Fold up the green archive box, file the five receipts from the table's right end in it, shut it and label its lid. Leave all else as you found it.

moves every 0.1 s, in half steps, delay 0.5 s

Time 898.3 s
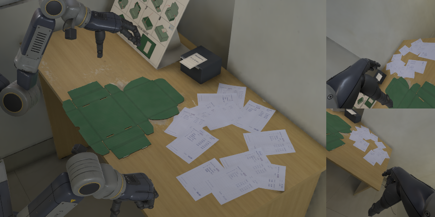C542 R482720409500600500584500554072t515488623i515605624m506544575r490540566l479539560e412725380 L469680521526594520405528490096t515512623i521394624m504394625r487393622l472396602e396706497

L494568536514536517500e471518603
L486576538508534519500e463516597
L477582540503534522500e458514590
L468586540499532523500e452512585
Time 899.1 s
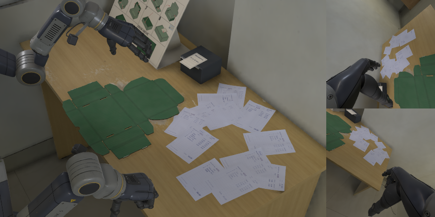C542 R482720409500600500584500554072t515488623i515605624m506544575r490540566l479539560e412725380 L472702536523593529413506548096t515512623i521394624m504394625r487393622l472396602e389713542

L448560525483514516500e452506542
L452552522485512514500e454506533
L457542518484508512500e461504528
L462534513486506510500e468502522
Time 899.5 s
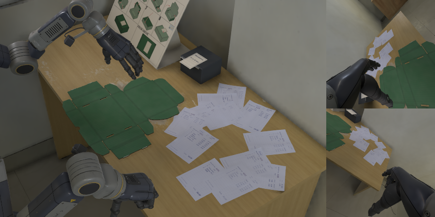C542 R482720409500600500584500554072t515488623i515605624m506544575r490540566l479539560e412725380 L462721544512597521423496564096t515512623i521394624m504394625r487393622l472396602e377715557

L469526509489504507500e475502516
L479518507491504504500e482500510
L487510505495502503500e491500506
L492502502e499498502
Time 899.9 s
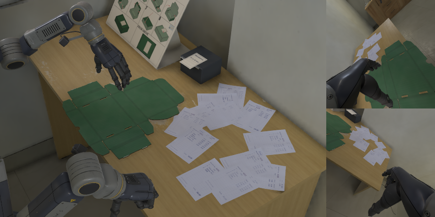C542 R482720409500600500584500554072t515488623i515605624m506544575r490540566l479539560e412725380 L451733548503600508430496571096t515512623i521394624m504394625r487393622l472396602e367717565

hold
hold
hold
hold
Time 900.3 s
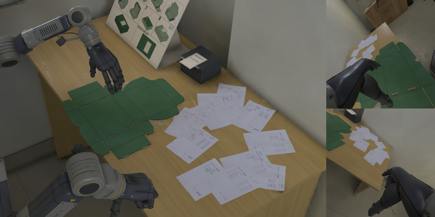C542 R482720409500600500584500554072t515488623i515605624m506544575r490540566l479539560e412725380 L447737549499600502432498573096t515512623i521394624m504394625r487393622l472396602e363717567

hold
hold
L496498501
hold
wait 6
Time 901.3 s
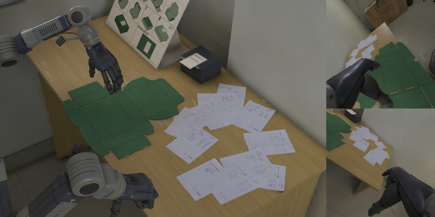C542 R482720409500600500584500554072t515488623i515605624m506544574r490540566l479539560e412725380 L446737549499600502432498573096t515512623i521394624m504394625r487393622l472396602e362717567

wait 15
R500500508
R501506522499500502500
R503512538497500507500
R505516556497500507500
R507520572497500507500
R502524588496500509500
R497526601494500508500e543508541
R490528613493500506500
R482530623493500504500
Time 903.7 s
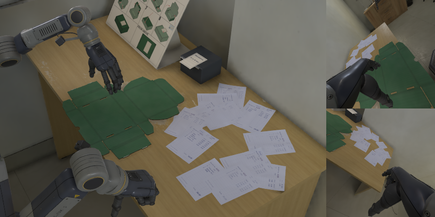C542 R483722415496600499584504554072t515488623i515605624m506544574r490540566l479539560e416725382 L446737549499600502432498573096t515512623i521394624m504394625r487393622l472396602e362717567

R471528630492500502500
R459528631494500499500
R449526631497500495500
R438522628500498492500
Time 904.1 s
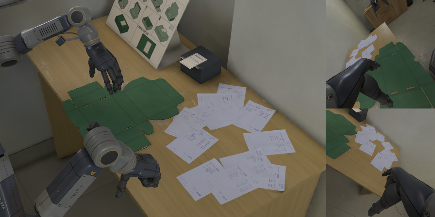C542 R483729439489599494583512554072t515488623i515605624m506544574r490540566l479539560e424727390 L446737549499600502432498573096t515512623i521394624m504394625r487393622l472396602e362717567

R428518622502496491500
R420516613504496491500e517504564
R418512604508494490500e512502559
R416508590510494489500e505504556
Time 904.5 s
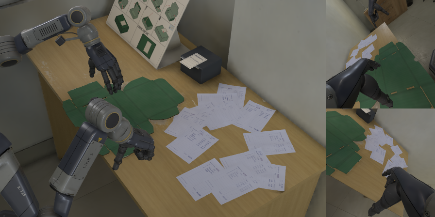C542 R476735464489599489583515553072t515488623i515605624m506544574r490540566l479539560e432729403 L446737549499600502432498573096t515512623i521394624m504394625r487393622l472396602e362717568

R416506578510494491500e500506553
R421504564511494493500e496506546
R430502550511494495500e494504536
R441500537511496495500e494504528
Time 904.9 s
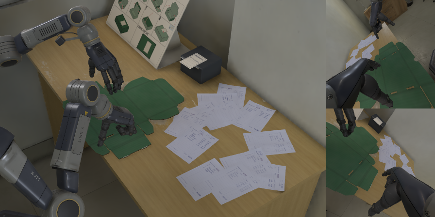C542 R460739491496599491583508555072t515488623i515605624m506544574r490540566l479539560e436730418 L446737550499600502432498573096t515512623i521394624m504394625r487393622l472396602e362717567

R455500527507496496500
R471498517506496499500
R485498506
hold
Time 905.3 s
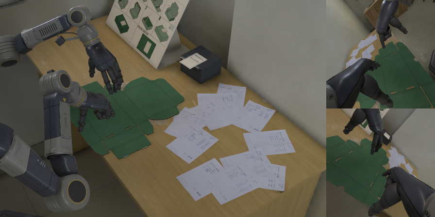C542 R443740507503600498580499560072t515488623i515605624m506544574r490540566l479539560e436731428 L446737550499600502432498573096t515512623i521394624m504394625r487393622l472396602e362717567

R500500498
hold
hold
hold
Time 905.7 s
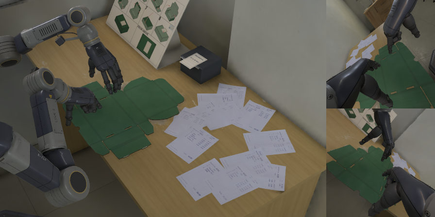C542 R435740513505600504579494561072t515488623i515605624m506544574r490540566l479539560e435732432 L446737550499600502432498573096t515512623i521394624m504394625r487393622l472396602e362717567

hold
R498498499
hold
hold
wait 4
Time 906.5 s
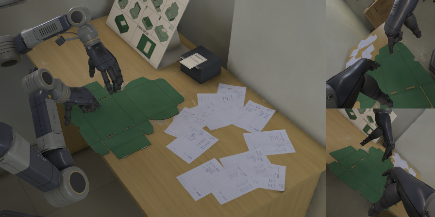C542 R434740513505600504579494562072t515488623i515605624m506544574r490540566l479539560e434732432 L446737550499600502432498573096t515512623i521394624m504394625r487393622l472396602e362717567

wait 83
Rt500501500i500498501 L498500499t500499500i500501500m500501500r500501500
R500504498t500509502i500485502 L498512499t500496501i500505501m500505500r500505500l500503502
R500512498t500511501i500483499 L500530498i500506501
R500518498t500514500i500487497 L499548496t500492501i500507501m500505500r500505500l500503502
R499524496t500512495i500490487 L499560496m500505500r500505500l500504502
R499526496t500511490i501489484 L498564499t500498500i500501500m500501500r500505500l500504502
R498526499t500512483i500493488 L500562498t500491501i500505500m500503500
R498526499t500507489i500497493e490504486 L500550498t500499500i500501500l501500500
R500526498t500505492i500499498 L499534496t500490501i500504501m500503500l500501500
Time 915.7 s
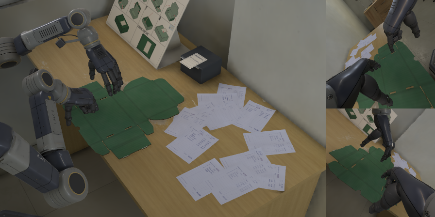C542 R435742513505600504579494562055t515497625i515589625m506544574r490540566l479539560e433733430 L446742549499600502432498573095t515509624i521400625m504398625r488398622l472398604e361720566

R500526498t499502500i500498499 L498524499t500503499i500498500
R500526498t500509498i501491498m500500497r500501498l500501498 L498518499
R500526498t500501499i500501500m501500500r500501500l500501500 L496518501
R500526500i500502500 L498518500501500504500t500503500i500498499
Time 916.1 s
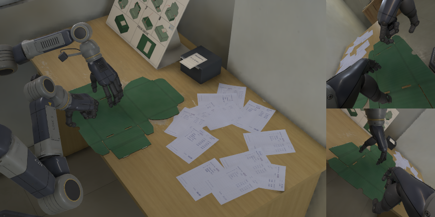C542 R435748512505600504579494562033t516513612i516578609m506544574r490540566l479539560e430735427 L446756549498600501432498573082t515501625i521405626m504402625r488403622l472402606e358725562

R502522500r500500501l500500501 Li500498499
R501516498 L498516499
Rm499500500 Li500498500m499500502
Lt499500500
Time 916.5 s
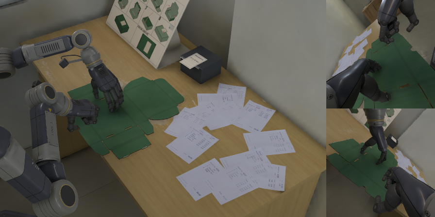C542 R434754512505600504579494562024t515519608i517573607m506544573r490540565l479539559e427737423 L446759549501600501432500573082t515501624i521405626m504403625r488403622l472403606e357726561

Li500501500
Li500501500
R500502500 Lm499499502
R500518502
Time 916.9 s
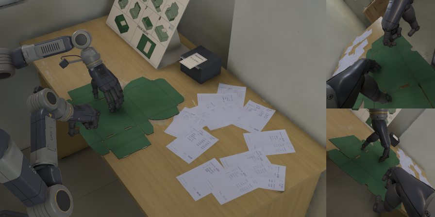C542 R435758512505600504579494561029t516517607i516577607m507544574r490540566l478540560e425738421 L447759549501600500432500573085t515503624i521403625m505404624r488403622l472403606e358726561

R500532502e494504491 L496518501
R503530503 Lm499499503
R507520503
R510510506
R512504507 Lm498498502
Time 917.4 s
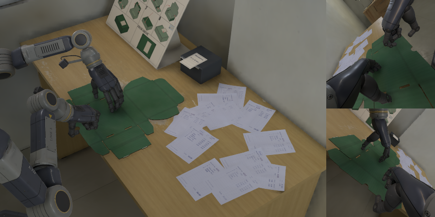C542 R435760512505600504579494562029t516517607i516577607m506544574r490540566l478540560e424738421 L447759549501600500432501573084t515503624i521403625m504404625r488403622l472403606e357726561

R510502506i499502502
R507502504i499503502
R507502503t500501499i499504502
hold
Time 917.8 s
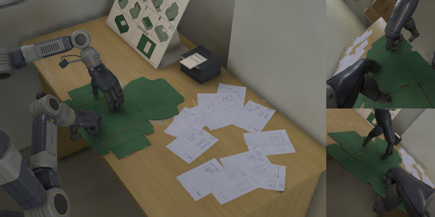C542 R436764513505600504579494561028t516517607i517576606m506544574r490540566l478540560e424738420 L447759549502600500432501573084t515503624i521403625m504404626r488403622l472403606e357726561

R507496503i499504502 Lt501500500
R507490503 Lm499498501
R507484503t500502499
R507482504t500504499i500497499
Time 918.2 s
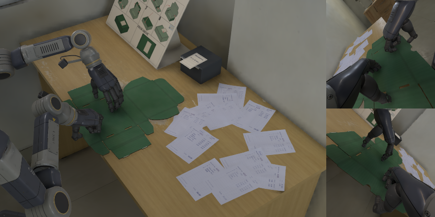C542 R437764514505600504578494562029t516515607i516576607m506544574r490540566l478540560e424738421 L446759549502600500432502573084t514503624i521403625m504404626r488403622l472403606e357726561

R510480506t500508498i501491497m501500497r500500497l501500498 Lm499498501
R512478507t501513497i502487496
R512476509t501501499i500501500m500500501r500500501l500499500
R517472512r500500502l500500501 Lm501498501
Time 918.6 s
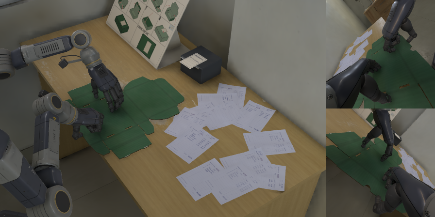C542 R437762514505600504578494562031t516515608i516580609m506544574r490540566l478540560e425738422 L447759549502600500432501573084t515503624i521403625m504404625r488403622l472403606e357726561

R520472516t504500498
R525474517l500500501 Lm502498502
R532480521t503504497 Lm503498502
R537486524
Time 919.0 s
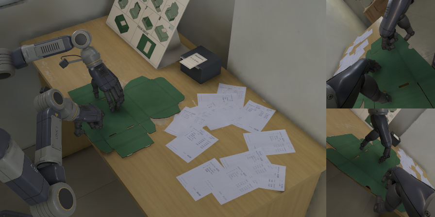C542 R439759515505600504578494562025t513516608i517570606m507544572r490540564l479539558e428736424 L447759549501600500432501573084t515502624i521403625m502403625r488403622l472403606e358726561

R537498526t502504497e523482517 Lm504499502
R535512525500502498500t502504498e517486512
R529520518t501502498e508494506 Lm505500501
R524518513
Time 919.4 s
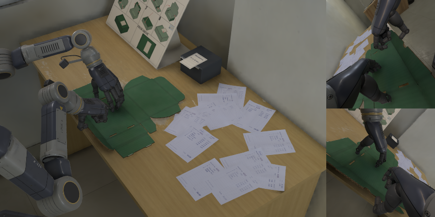C542 R444754518504600504578494562031t516514607i516577608m506544575r490540566l478539560e432734427 L447759549502600500431501573084t515502624i521403625m501403625r488403622l472403606e357726561

R516520508t499500499 Lm504500501
R512522505 Lt499501499
R507516503t498497500 Lm504501501
Lt498501500m505501502
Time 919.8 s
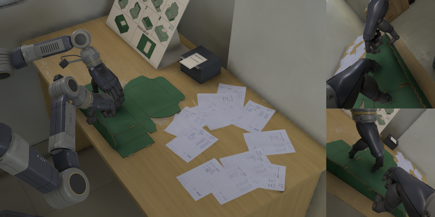C542 R450755523505600503579494561027t518518606i516577608m506544575r490540566l478539560e436731430 L447759550502600500431501572085t516503625i521403625m503402625r488403622l472403606e357726561

R501510498t498496501 Lm505502502
Rt498495501
Rt498495501
R510512498t498494501 Lm503503502
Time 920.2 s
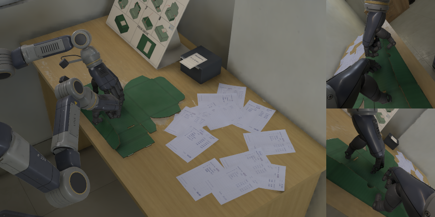C542 R453757524505600504579494561025t517520605i516577608m506544575r490540566l478539560e436731431 L447759550502600500431501572085t516503624i521403625m503402625r488403622l472403606e357726561

R518512500 Lt499500500
R516514498t498495500
Rt497497500 Lm502504501
hold
Rt496498499 Lm502505501
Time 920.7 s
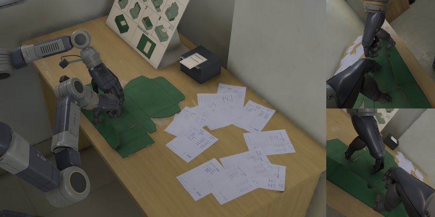C542 R453757525505600504579494561027t517518606i516577608m506544575r490540566l478539560e436730431 L447759550502600500431501572086t515503624i521403625m505402625r488403622l472403606e357726561

Rt495499499
Lt501499500m501505501
Rt495500499
Rt495500499
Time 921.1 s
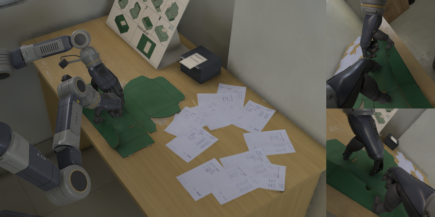C542 R454757525505600504579494561031t518514607i516577608m506544575r490540566l478539560e437730432 L447759549502600500431501572086t514503624i521403625m505402625r488403622l472403606e357726561

Rt494501499 Lm501506502
Lt501498500
Lt502498500
Rt494501499
hold
Lm501507501
Lm501507502
Rt494501499
Lt502498501m501507502
L495518497
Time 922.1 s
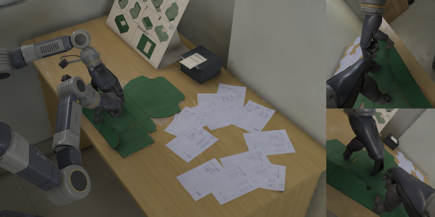C542 R454757525504600504579494561029t516516607i516577608m506544575r490540566l478539560e437730432 L447759549502600500432501573085t515503624i521403625m504403625r488403622l472403606e357726561

Lm501508501
R511510493
R510498491
R506482492t495501499
R503462495 Lt501498500
R497452495502502500500t500501499e518484506
R499464480502514500500t502500500 Lt499497500
R503482460500530498500t504499500 Lt499497501m501506502
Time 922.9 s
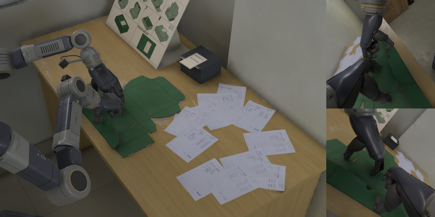C542 R454757525505600503579495561030t514516607i516577608m506544575r490540566l478539560e437730432 L447759549502600500432501573085t516503624i521403625m504404625r488403622l472403606e358726561

R506494437500550498500t504499501
R510498420500564498500
R512500411499570496500e478518493 Lm501506502
R512500413499570496500e482514494
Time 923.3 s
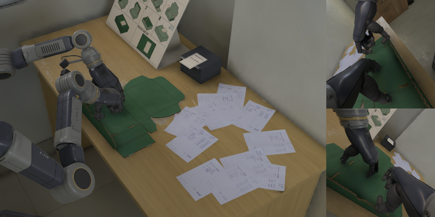C542 R455749522505600504582493557028t512517606i516577608m506544575r490540566l478539560e439728432 L447759549502600500432501573085t516503624i521403625m504404625r488403622l472403606e358726561

R509500432500556498500e481512498 Lt499498500
R505500452500540498500e461526509 Lm501506502
R504498464500532498500e422546525
R503502462500530498500e403548533
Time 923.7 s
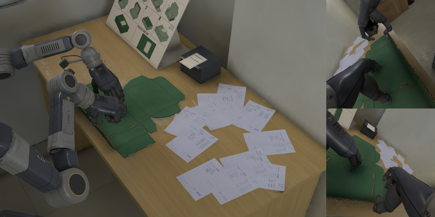C542 R457748506508600501598492517029t515517607i516577608m506544575r490540566l478539560e434732430 L447759549502600500432501573084t516503625i521403625m504404625r488403622l472403606e357726561

R504508458498532499500e412534529 Lt499498500
R506512457498534499500e428522525
R504512466498530499500e449512518
R502508481 Lm501506501
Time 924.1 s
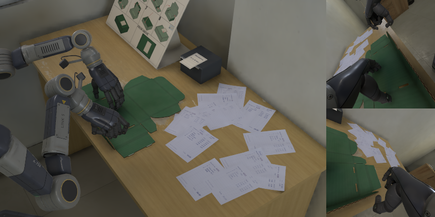C542 R459747494510600499598491482029t516517607i516577608m506544575r490540566l478539560e423739432 L447759549502600500432501573084t515502625i521403625m504404625r488403622l472403606e357726561

Lt499499500
Lt499500500
hold
hold
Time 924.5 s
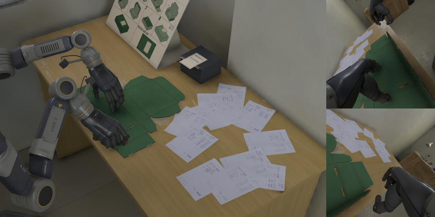C542 R460749485509599496591490459029t516517607i516577608m506544575r490540566l478539560e407744437 L447759549502600500432501573083t515502625i521403625m504404626r488403622l472403606e357726561

hold
R500500502 Lm501505502
hold
hold
Lm501504501
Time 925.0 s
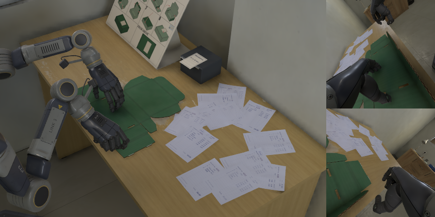C542 R460750484510599495590489458029t516517607i516577608m506544575r490540566l478539560e407744437 L447759549502600500432501573084t515502624i521403625m504404625r488403622l472403606e357726561

hold
R498498500
R494492510500490500500
R487486524500476500500 Lt499500500
R479488542500460502500 Lm501504502
R471492558500446502500 Lt500501500
R467496567499440502500
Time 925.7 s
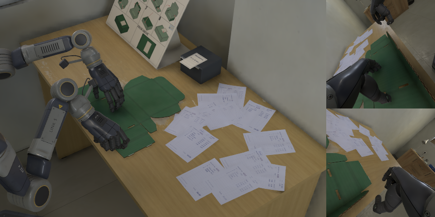C542 R460750485510599495590489458029t516517607i516577608m506544575r490540566l478539560e407744437 L447759549501600500431501573084t515502624i521403625m504404625r488403622l472403606e357726561

R467498567499440502500
R469500567500442502500
R469504567501442504500 Lt500501499
R470518563501440504500
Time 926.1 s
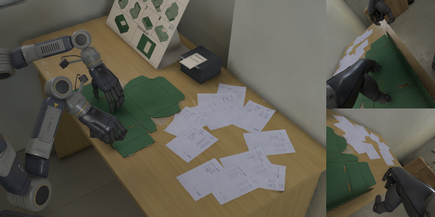C542 R455747494510600498598490486029t516517607i516577608m506544575r490540566l478539560e407744437 L447759549501600500432501573084t515502625i521403625m504404625r488403622l472403606e357726561

R474534554500442502500
R483540533502454501500
R495536515502466501500
R516514517500480502500
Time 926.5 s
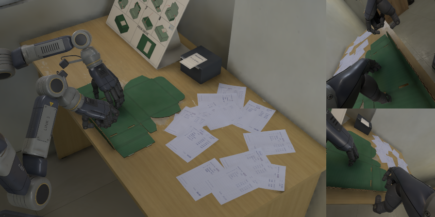C542 R448747509508600501595492531029t516517607i516577608m506544575r490540566l478539560e407744438 L447759549502600500432501573084t515502624i521403625m504404625r488403622l472403606e357726561

R535492525 Lt500501501
R539490526 Lt500500501
R534502521t500500499
R526510516t500501499
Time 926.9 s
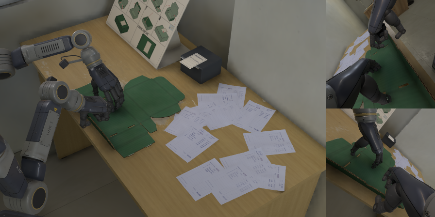C542 R444755517505600503578494562029t516517607i516577608m506544575r490540566l478539560e404745434 L447759549502600500432501573084t515503624i521403625m504404625r488403622l472403606e357726561

R522514513 Lm502503502
R515518511
R510520508
R505516503t500502499
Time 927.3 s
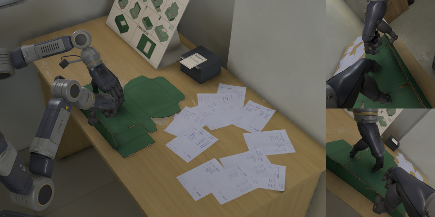C542 R451754522505600503576494565030t516515608i516577608m506544575r490540566l478539560e410743438 L447759549502600500432501573084t515503625i521403625m504404625r488403622l472403606e357726561

hold
hold
Rt500502499 Lm502504501
R507514503 Lt500500499
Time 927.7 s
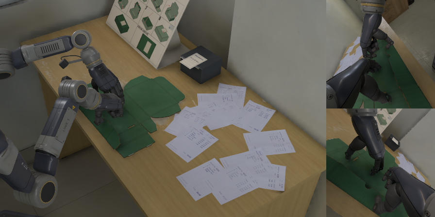C542 R455757525505600504576494565030t516515607i516577608m506544575r490540566l478539560e411743439 L447759549502600500431501573084t515503625i521403625m504403625r488403622l472403606e357726561

R510514508
R512514507
R510514506t501503499
Rt501503499
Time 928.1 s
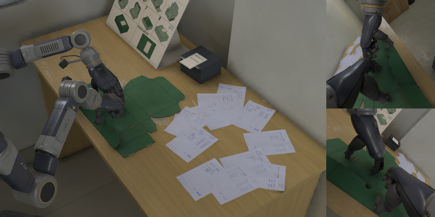C542 R454757525505600504576494565029t516516607i516577608m506544575r490540566l478539560e411743439 L447759549502600500431501573085t515503625i521403625m504403626r488403622l472403606e357726561

hold
Rt501504499 Lt500500501
hold
hold
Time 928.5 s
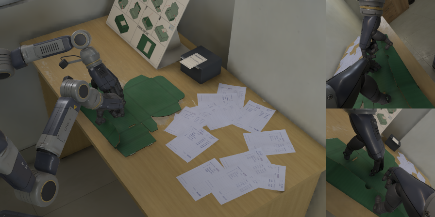C542 R455757525504600503576495565030t516515607i516577608m506544575r490540566l478539560e412742440 L447759549502600500431501572084t515503624i521403625m503404625r488403622l472403606e357726561

Lm503503501
Lm503503502
hold
Lm504503502
Rt501504498
hold
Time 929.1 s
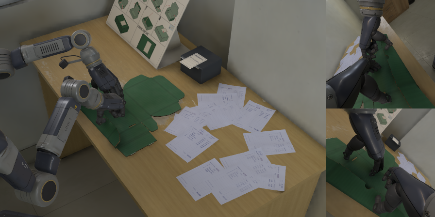C542 R456757525504600503576495565029t516516607i516577608m506544575r490540566l478539560e412742440 L447759549502600500431501572084t515503625i521403625m503404625r488403622l472403606e357726561

hold
Lt500500499
hold
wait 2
Rt501503499
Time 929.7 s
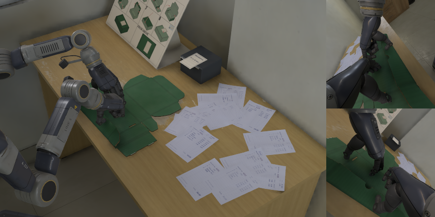C542 R455758525504600503576495565029t516517607i516577608m506544575r490540566l478539560e412742440 L447759549502600500431501572084t515503625i521403625m504404625r488403622l472403606e357726561

hold
R505504503 Lt500500501m504502501
R502488501
R500470502t500503499
R498456500
R496458491502506500500
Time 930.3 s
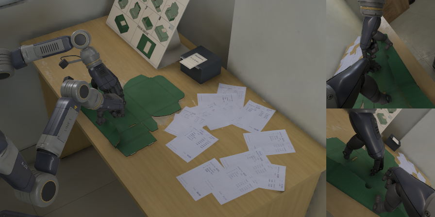C542 R456758525504600503576495565029t516517607i516577608m506544575r490540566l478539560e412742440 L447759549502600500431501572084t515503624i521403625m504404625r488403622l472403606e357726561

R498474476501518498500t500498501 Lm502502501
R502488458500532498500t500497501e496504493 Lt498500499
R505496441500546498500 Lm501502501
R506498431500556498500 Lm501502502
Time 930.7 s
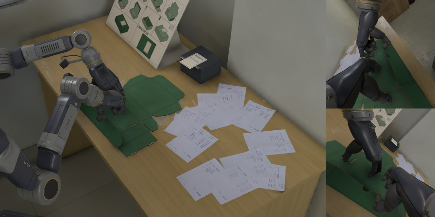C542 R456752526505600504576494565026t517519606i516577608m506544575r490540566l478539560e414741442 L447759549502600500431501572084t516503625i521403625m505404625r488403622l472403606e357726561

R507500426500560498500
R507500424500560498500
R507500426500560498500
R509502426500560498500 Lm501501502
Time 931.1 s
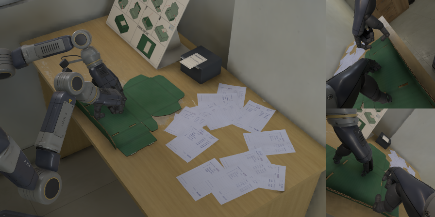C542 R456748517507600503589492545028t517517607i516577608m506544575r490540566l478539560e413742440 L447759549501600500431501572084t515503624i521403625m505404625r488403622l472403606e357726561

R509504426500558498500 Lt499500501
R507506433498554499500
R505508450498542499500
R503510469498528500500
